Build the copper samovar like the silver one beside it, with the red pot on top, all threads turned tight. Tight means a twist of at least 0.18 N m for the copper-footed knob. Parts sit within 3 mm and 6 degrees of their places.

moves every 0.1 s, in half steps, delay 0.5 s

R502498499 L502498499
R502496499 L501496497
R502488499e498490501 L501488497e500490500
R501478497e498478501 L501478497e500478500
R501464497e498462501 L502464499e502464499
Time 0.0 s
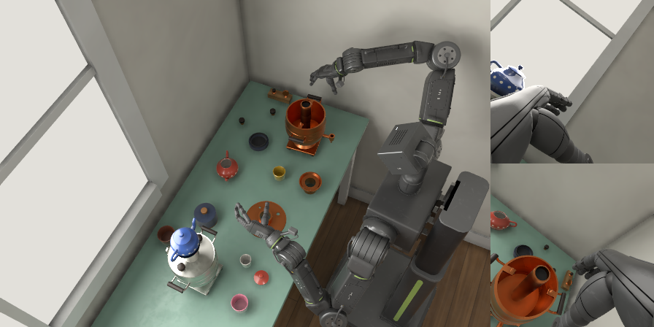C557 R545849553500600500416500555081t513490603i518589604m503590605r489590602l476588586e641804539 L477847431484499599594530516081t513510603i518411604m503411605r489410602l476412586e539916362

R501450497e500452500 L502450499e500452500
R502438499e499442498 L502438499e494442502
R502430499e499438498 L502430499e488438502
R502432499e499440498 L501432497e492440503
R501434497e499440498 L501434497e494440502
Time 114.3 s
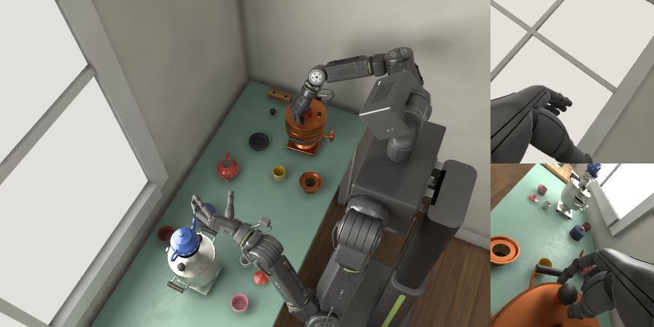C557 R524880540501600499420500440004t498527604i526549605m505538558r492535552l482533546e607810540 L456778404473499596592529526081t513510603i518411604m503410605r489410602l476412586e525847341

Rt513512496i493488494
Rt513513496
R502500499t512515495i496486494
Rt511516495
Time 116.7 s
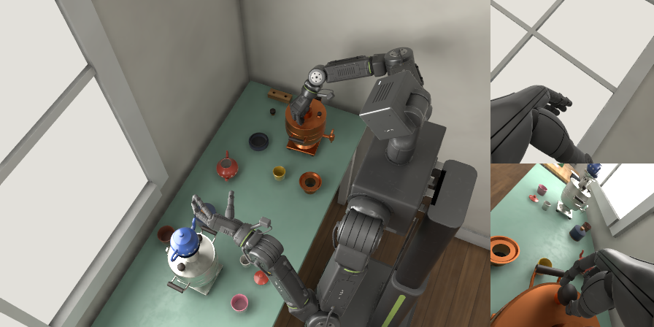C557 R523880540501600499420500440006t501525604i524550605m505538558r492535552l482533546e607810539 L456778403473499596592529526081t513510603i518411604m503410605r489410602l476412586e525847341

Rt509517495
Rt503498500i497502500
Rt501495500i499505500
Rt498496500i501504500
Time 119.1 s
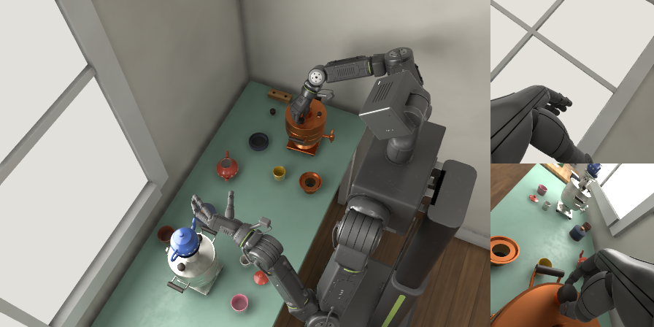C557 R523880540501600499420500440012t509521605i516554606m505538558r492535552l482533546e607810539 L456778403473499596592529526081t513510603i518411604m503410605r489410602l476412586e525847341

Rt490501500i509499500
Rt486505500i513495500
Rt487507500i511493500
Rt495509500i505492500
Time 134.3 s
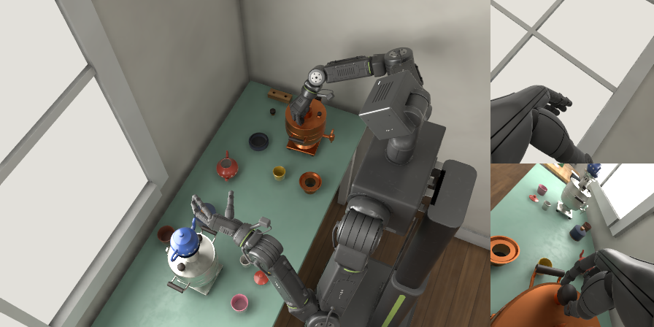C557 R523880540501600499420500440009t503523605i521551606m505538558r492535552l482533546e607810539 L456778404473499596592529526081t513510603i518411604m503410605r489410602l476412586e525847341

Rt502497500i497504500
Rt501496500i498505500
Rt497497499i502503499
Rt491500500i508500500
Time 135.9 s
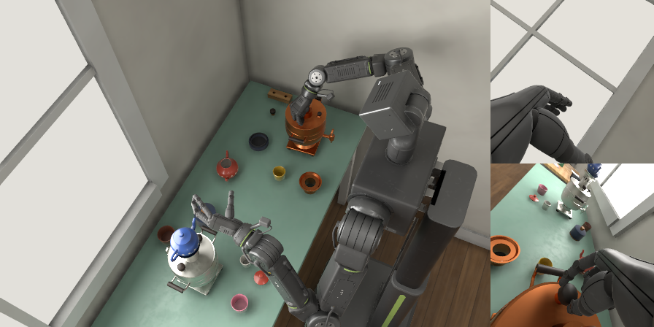C557 R524880540501600499420500440004t500527604i524549605m505538558r492535552l482533546e607810539 L456778404473499596592529526081t513510603i518411604m503410605r489410602l476412586e525847341

hold
Rt510516495i497485495
Rt509517495
Rt502498500i497502500
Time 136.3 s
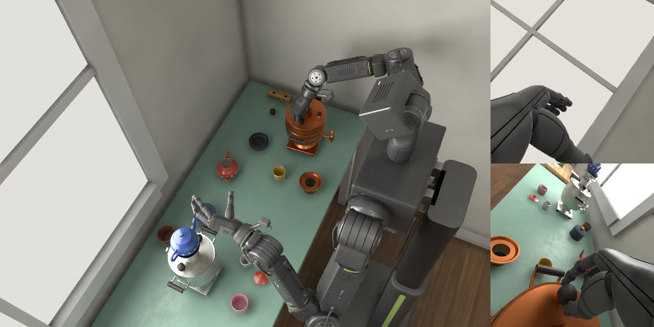C557 R523880540501600499420500440010t505522605i519552606m505538558r492535552l482533546e607810539 L456778403473499596592529526081t513510603i518411604m503410605r489410602l476412586e525847341

Rt500495500i500505500
Rt498495500i502504500
Rt493498500i507501500
Rt488503500i512497500
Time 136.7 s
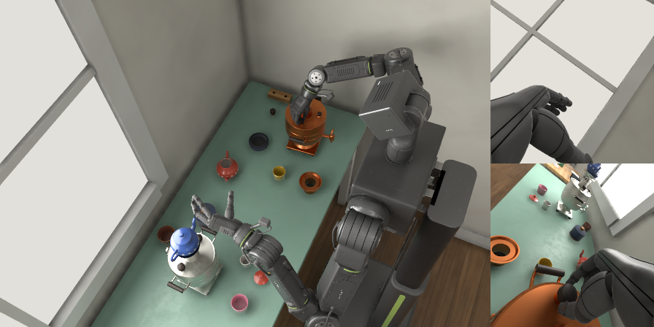C557 R523880540501600499420500440013t512521605i513554606m505538558r492535552l482533546e607810539 L456778403473499596592529526081t513510603i518411604m503410605r489410602l476412586e525847341

Rt486507499i513494499
Rt490508499i508493499
Rt499510500i501490499
Rt508513499i494486497
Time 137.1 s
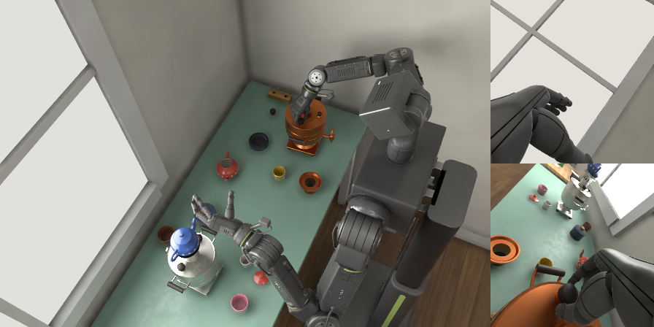C557 R524880540501600499420500440019t510517605i515559606m505538558r492535552l482533546e607810539 L456778404473499596592529526081t513510603i518411604m503410605r489410602l476412586e525847341

Rt512515498i491484495
Rt514509499i493488496
hold
Rt514510499i494488495
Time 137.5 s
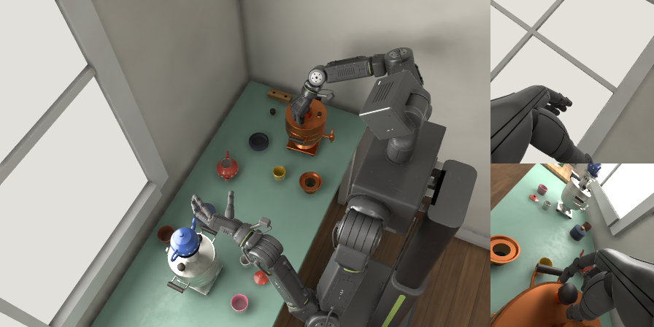C557 R524880540501600499420500440007t497524604i527551605m505538558r492535552l482533546e607810539 L456778404473499596592529526081t513510603i518411604m503410605r489410602l476412586e525847341

Rt513511497i493488494
Rt513512496i492488493
Rt513513496i493487494
Rt513514495
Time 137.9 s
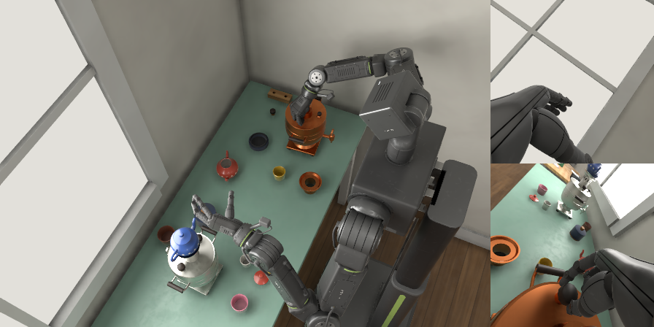C557 R524880540501600499420500440005t501526604i525549606m505538558r492535552l482533546e607810539 L456778404473499596592529526081t513510603i518411604m503410605r489410602l476412586e525847341

Rt511516495i496485495
hold
Rt503499500i496501500
Rt501496500i500504500
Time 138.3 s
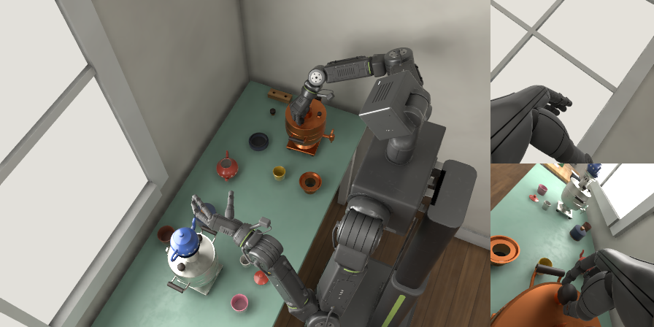C557 R524880540501600499420500440010t505522604i519553605m505538558r492535552l482533546e607810539 L456778403473499596592529526081t513510603i518411604m503410605r489410602l476412586e525847341

Rt500495499
Rt496497499i505502499
Rt490500500i510499500
Rt485505500i513495500
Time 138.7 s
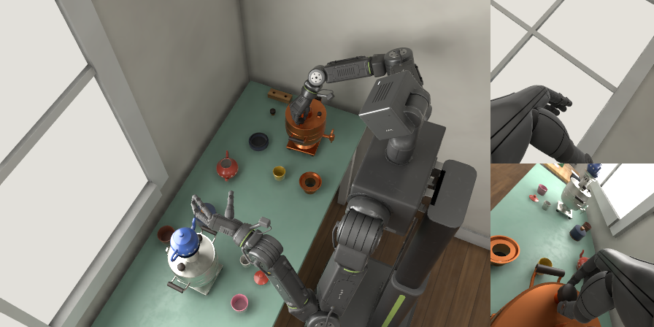C557 R523880540501600499420500440013t512521605i512555606m505538558r492535552l482533546e607810539 L456778403473499596592529526081t513510603i518411604m503410605r489410602l476412586e525847341

Rt487507500i511493500
Rt495509500i504491499
Rt505512499i496488497
Rt512516498i492485495
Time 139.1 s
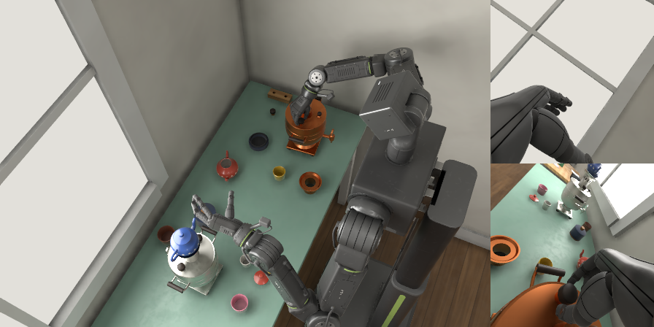C557 R524880540501600499420500440019t508517604i517558605m505538558r492535552l482533546e607810539 L456778404473499596592529526081t513510603i518411604m503410605r489410602l476412586e525847341

Rt514510499
hold
Ri493488495
Rt513510498i492488495
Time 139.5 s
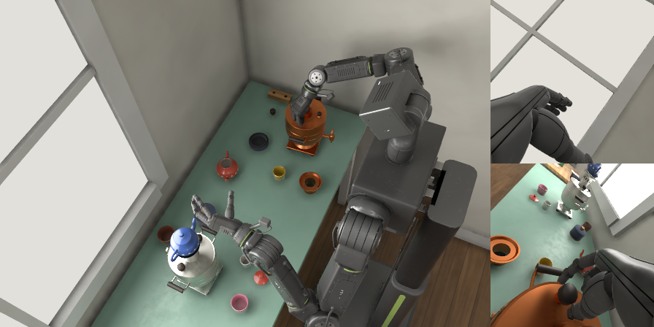C557 R524880540501600499420500440005t498526604i526549605m505538558r492535552l482533546e607810539 L456778404473499596592529526081t513510603i518411604m503410605r489410602l476412586e525847341

Rt513511497i492488494
Rt514513496i493487494
Rt513514495
Rt512515495i496485494
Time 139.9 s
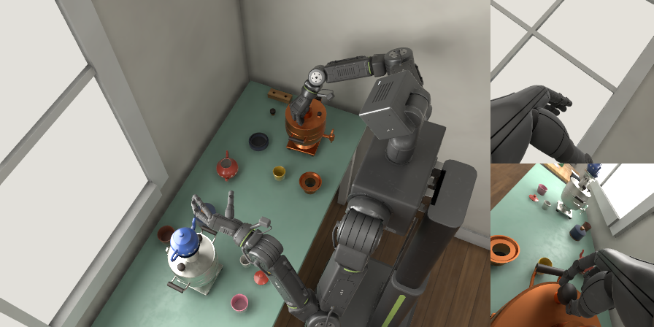C557 R523880540501600499420500440005t501526604i525549605m505538558r492535552l482533546e607810539 L456778404473499596592529526081t513510603i518411604m503410605r489410602l476412586e525847341

Rt511516495
Rt504499500i495501500
Rt503497500i498503500
Rt501495500i498505500
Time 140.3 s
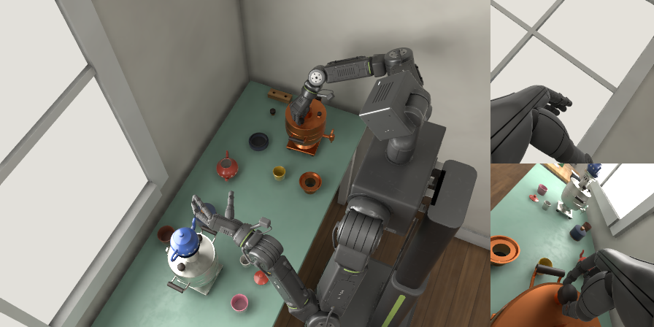C557 R523880540501600499420500440011t506522604i518553606m505538558r492535552l482533546e607810539 L456778403473499596592529526081t513510603i518411604m503410605r489410602l476412586e525847341

Rt498497499i502503499
Rt492499500i507500500
Rt487504500i512496500
Rt486507500i513493500
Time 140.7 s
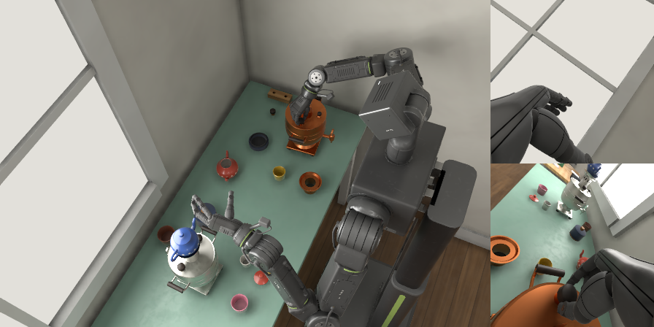C557 R524880540501600499420500440015t511520604i513556606m505538558r492535552l482533546e607810539 L456778403473499596592529526081t513510603i518411604m503410605r489410602l476412586e525847341

Rt492508500i508492500
Rt502511499i500490498
Rt510514499i493486496
Rt513515498i491485494
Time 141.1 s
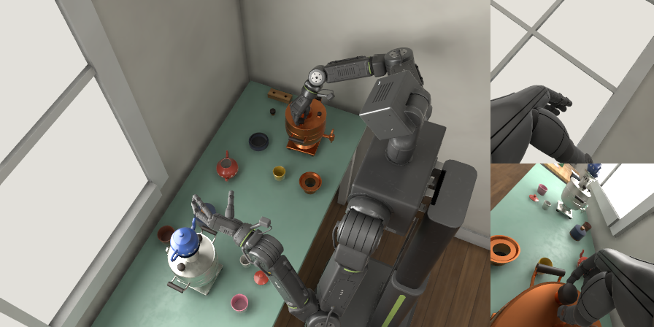C557 R524880540501600499420500440018t505517604i520558606m505538558r492535552l482533546e607810539 L456778404473499596592529526081t513510603i518411604m503410605r489410602l476412586e525847341

Rt514509500i493488496
Rt513508499
Rt513509498i493488495
Rt513511497
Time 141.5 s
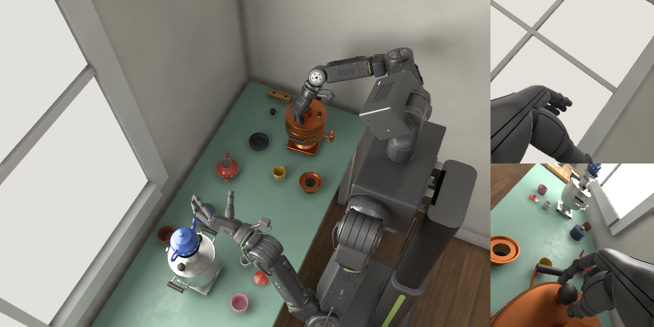C557 R524880540501600499420500440004t499527604i526549605m505538558r492535552l482533546e607810539 L456778404473499596592529526081t513510603i518411604m503410605r489410602l476412586e525847341

Rt513512496i493487494
Ri494487494
Rt513515495
Ri495486494
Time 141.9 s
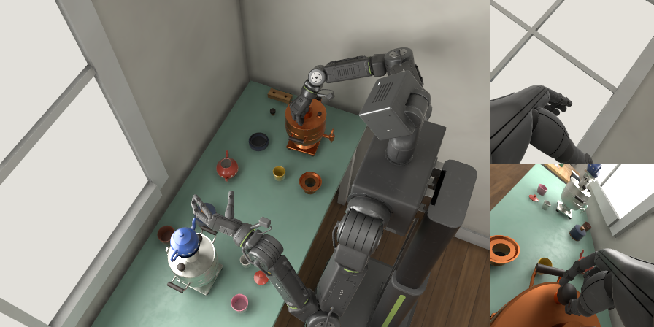C557 R523880540501600499420500440006t502525605i524549606m505538558r492535552l482533546e607810539 L456778404473499596592529526081t513510603i518411604m503410605r489410602l476412586e525847341

Rt511516495
Rt505498500i496502500
Rt503495500i499505500
Rt501495500
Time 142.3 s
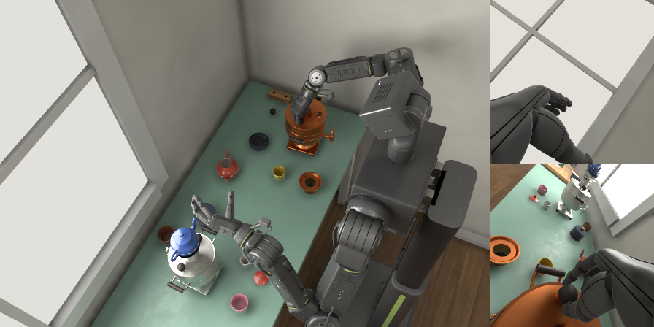C557 R524880540501600499420500440011t506522604i518553606m505538558r492535552l482533546e607810539 L456778403473499596592529526081t513510603i518411604m503410605r489410602l476412586e525847341

Rt495497500i505502500
Rt489502500i510498500
Rt486506500i514494500
Rt489508500i510493500
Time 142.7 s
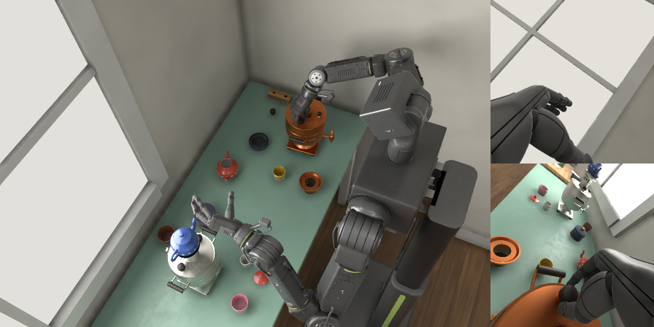C557 R524880540501600499420500440015t511519604i513556606m505538558r492535552l482533546e607810539 L456778403473499596592529526081t513510603i518411604m503410605r489410602l476412586e525847341

Rt497510500i503491499
Rt507513499i495487497
Rt512516498i491484495
Rt514509499i493488495
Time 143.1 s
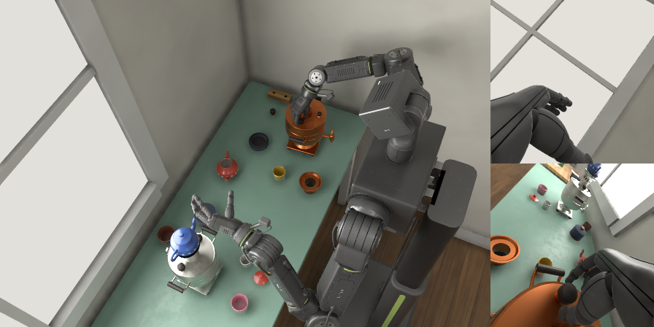C557 R524880540501600499420500440016t502518605i523556606m505538558r492535552l482533546e607810539 L456778404473499596592529526081t513510603i518411604m503410605r489410602l476412586e525847341

hold
Rt513509498i493489494
Rt514509497i493488494
Rt515510497i493488494
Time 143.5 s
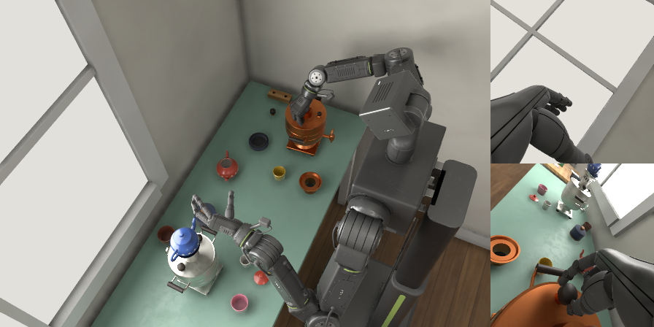C557 R524880540501600499420500440003t499527604i525548606m505538558r492535552l482533546e607810539 L456778404473499596592529526081t513510603i518411604m503410605r489410602l476412586e525847341

Rt515512496i494488494
Ri493487494
Rt514514496
Rt514515496i496486495
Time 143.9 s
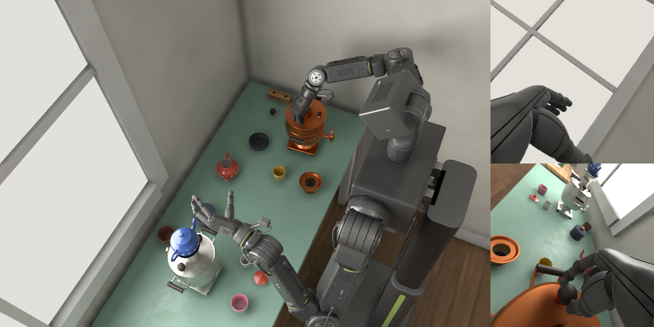C557 R524880540501600499420500440006t501526604i523550605m505538558r492535552l482533546e607810539 L456778403473499596592529526081t513510603i518411604m503410605r489410602l476412586e525847341

Rt509515496i499486495
Rt508507498i499494498
Rt506497500i500503500
Rt506495500i500505500
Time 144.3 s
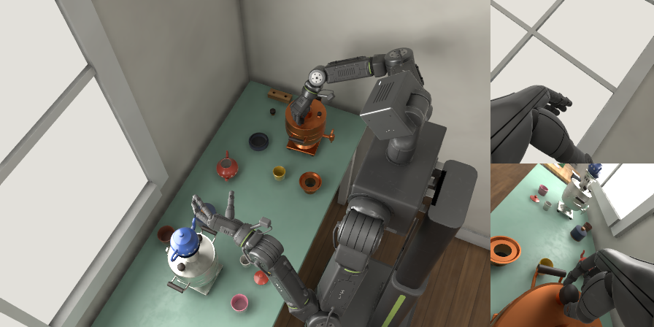C557 R524880540501600499420500440011t504522604i516553605m505538558r492535552l482533546e607810539 L456778403473499596592529526081t513510603i518411604m503410605r489410602l476412586e525847341

hold
hold
hold
Rt500499500
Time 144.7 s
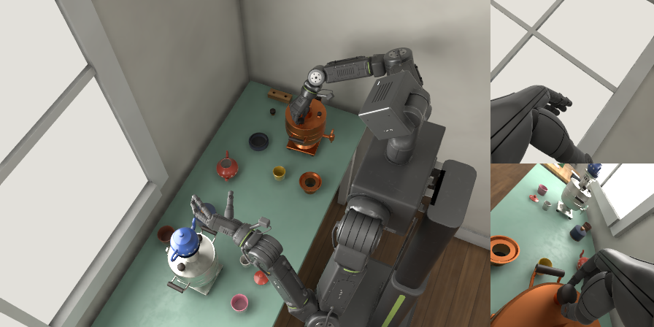C557 R523880540501600499420500440013t507521604i513555605m505538558r492535552l482533546e607810539 L456778404473499596592529526081t513510603i518411604m503410605r489410602l476412586e525847341

Rt500501500m500500501
Rt501501501i500502500m500500502r500500502l500500501
Rm500498504l500499503
Rt501500501i500502500m500499504l500499503
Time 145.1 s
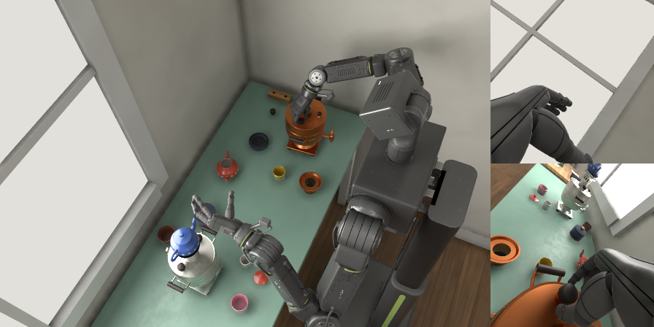C557 R524880540501600499420500440019t512517604i513559605m505538558r492535552l482533546e607810539 L456778404473499596592529526081t513510603i518411604m503410605r489410602l476412586e525847341

R501500497500494500500l501499502
R501500497501488502500i500501500r500499501l501500501
R501500497501482502500
R502500499501478502500
R502500499501478502500
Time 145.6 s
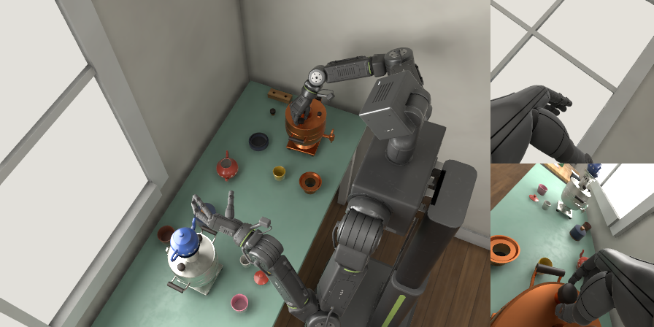C557 R524880540501600499420500440019t513517605i513561605m505536561r492535554l482533549e607810539 L456778404473499596592529526081t513510603i518411604m503410605r489410602l476412586e525847341

R502500499501480502500
R501498497500486500500
R501498497500492500500
hold
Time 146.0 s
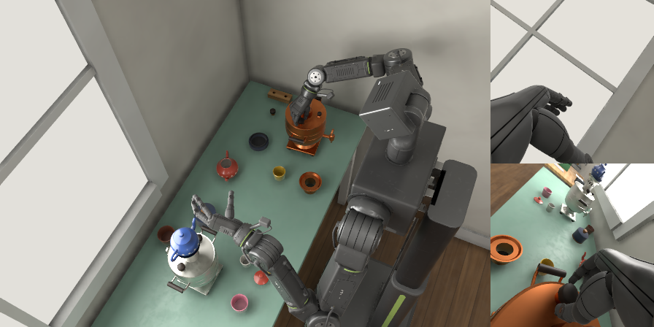C557 R524881540500600500425500434020t513517605i513562605m505537562r492534555l482532550e606811539 L456778404473499596592529526081t513510603i518411604m503410605r489410602l476412586e525847341

hold
hold
Rt500504500i500498500
Rt500506500i500495500
